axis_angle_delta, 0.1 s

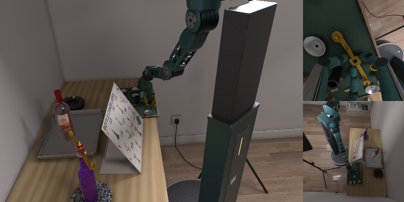R 563 -122 24, 0 0 -100, -99 11 0, 34, tips 0 -24 153, 22 13 153, -22 13 152. Base. Camera -511 856 901, 61 -59 -52, -70 -71 -2

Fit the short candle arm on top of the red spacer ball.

position: 0.0 0.0 -0.2; rotation: -0.18 -0.98 0.09 0.2; gripper: 2.5; thumb: 0.0 0.5 0.0; index: -0.5 -0.3 0.0; middle: 0.4 -0.3 0.0
